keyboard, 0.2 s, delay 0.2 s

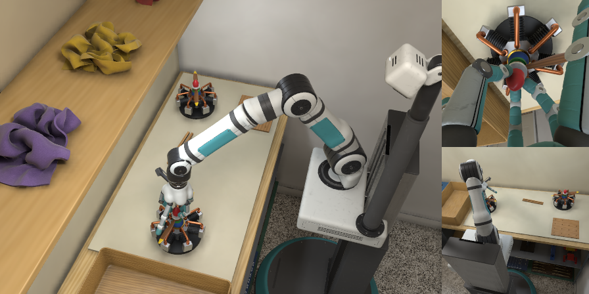R -155 1316 898, -10 99 -4, 98 9 -17, 22, tips 0 -20 146, 105 -34 136, 11 15 147, -11 15 146, -107 -35 135. Base. Camera 1487, 0 74 67, 100 0 0

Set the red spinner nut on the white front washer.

> q1 x15 thumb 0 -1 1 index 2 -1 -1 little -1 0 -1
